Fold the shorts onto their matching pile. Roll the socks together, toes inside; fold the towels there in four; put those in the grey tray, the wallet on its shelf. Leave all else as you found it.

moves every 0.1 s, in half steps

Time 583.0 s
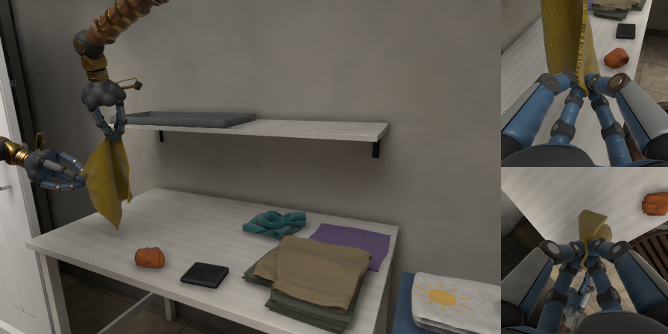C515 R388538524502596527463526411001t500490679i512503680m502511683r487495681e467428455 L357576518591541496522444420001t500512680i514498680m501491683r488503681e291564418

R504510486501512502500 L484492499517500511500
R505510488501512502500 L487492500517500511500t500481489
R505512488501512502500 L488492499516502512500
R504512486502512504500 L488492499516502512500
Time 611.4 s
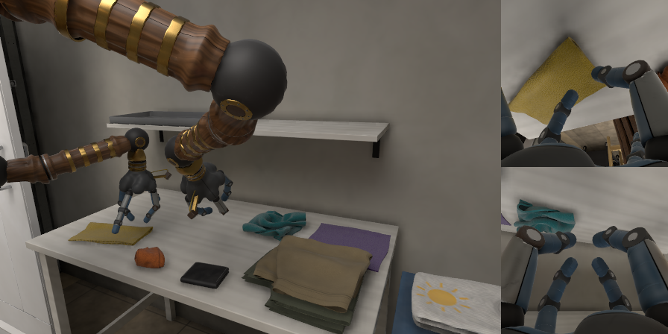C515 R472593499520574564441457568040t500470679i530500679m500530679r470500679e500499369 L398615529491600502598509481036t500528679i646500657m500472679r354500658e320553466

R512510514505512509500 L500516500501500502500
R509506509503508505500 L497514499
R507504505502506504500 L497508499
hold
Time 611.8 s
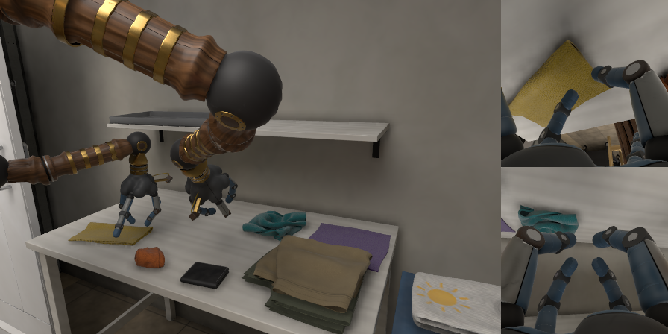C515 R475595502521574564448453571040t500470679i530500679m500530679r470500679e499502369 L398618529490599502598511481036t500528679i646500657m500472679r354500658e320553466

L497500499
hold
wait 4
R496496500
hold
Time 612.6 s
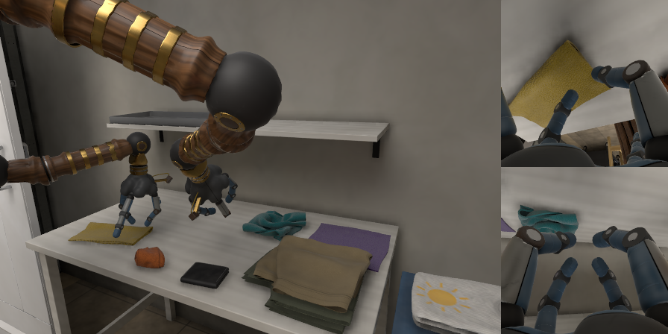C515 R474595502521574564448453571040t500470679i530500679m500530679r470500679e499503369 L398619529490599502598510481036t500528679i646500657m500472679r354500658e320553466

hold
hold
L496504497
L496510497
L496518497
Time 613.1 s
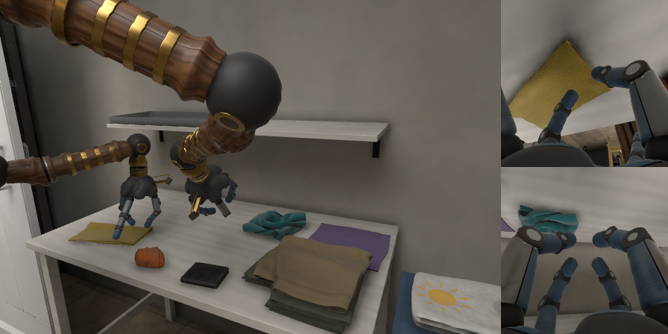C515 R474595502521574564448453571040t500470679i530500679m500530679r470500679e499503369 L398620528490599502598510481036t500528679i646500657m500472679r354500658e320553466

L495522498
L495524498
L496524497
L496522497
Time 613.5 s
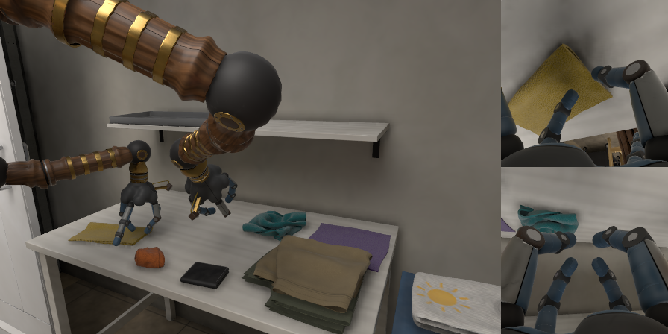C515 R474595502521574564448453571040t500470679i530500679m500530679r470500679e499503369 L398626528490599502598511481036t500528679i646500657m500472679r354500658e320553465

L497518499
L496512497
L496508497
hold
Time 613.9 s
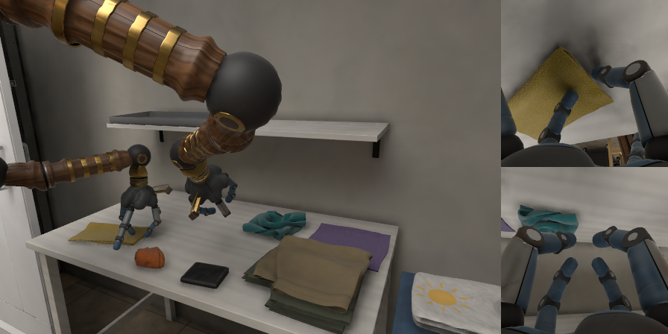C515 R474595502521574564448453571040t500470679i530500679m500530679r470500679e499503369 L397629528490599502598511481036t500528679i646500657m500472679r354500658e320554465

hold
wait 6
L497500499
L497502499
L497502499
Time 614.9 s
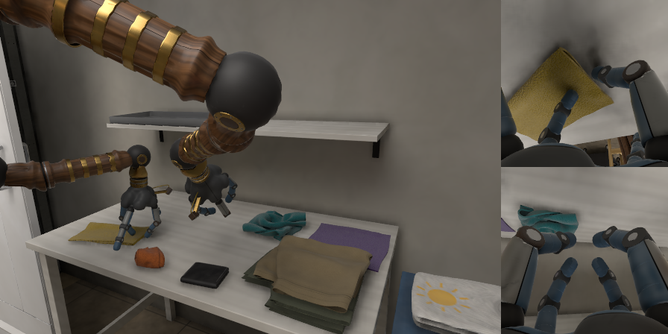C515 R474595502521574564448453571040t500470679i530500679m500530679r470500679e499503369 L397629528490599502598510481036t500528679i646500657m500472679r354500658e320554465

L497502499
L497502499
L497502499
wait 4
L497502499
hold
hold
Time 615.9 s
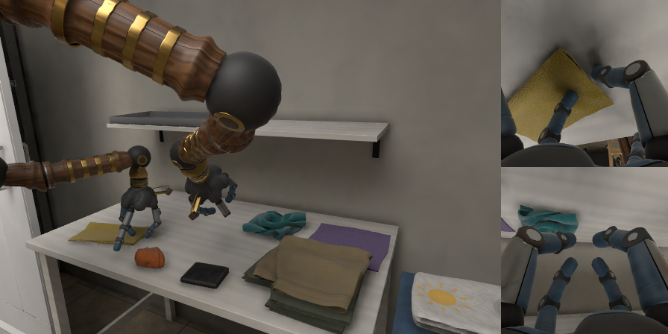C515 R474595502521574564448453571040t500470679i530500679m500530679r470500679e499503369 L398630528490599502598510481036t500527679i646500657m500472679r354500658e320554465

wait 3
Lt500501501
hold
hold
L496504500t500495500m500505500
L493502499501498502500
Lt500495500m500505500
L495502498501500502500t500495500m500505500
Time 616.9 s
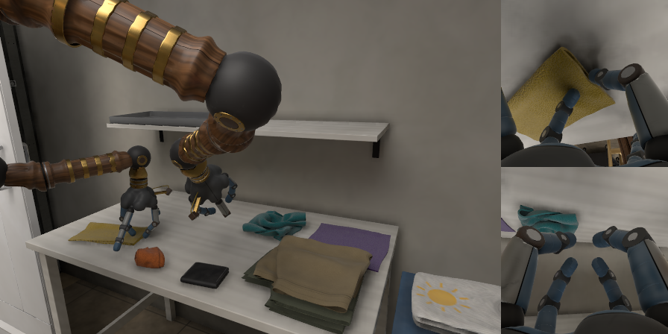C515 R474595502521574564448453571040t500470679i530500679m500530679r470500679e499503369 L397630528489599502598511482026t500522679i646500657m500476679r354500658e320554465

L495502498t500495500m500505500
L495502498500500504500t500495500m500505500
L495502498500500504500t500495500m500506500
L496502500500500504500t500495500m500506500
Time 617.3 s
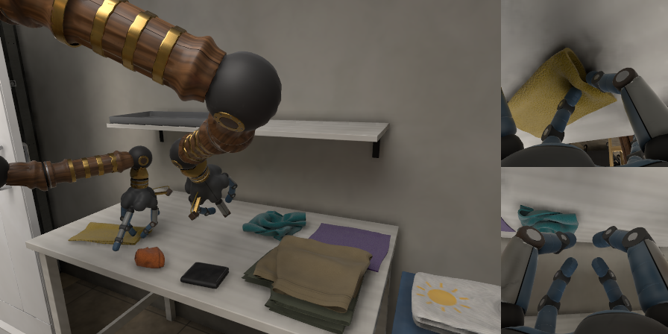C515 R474595502521574564448453571040t500470679i530500679m500530679r470500679e499503369 L396630528486599503597514482016t500516679i646500657m500481680r354500658e321553466

L495502498500500504500t500494499m500507499
L495502498500500504500t500494499m500501499
L495502498501500506500t500493499
L495504498501500506500t500494499
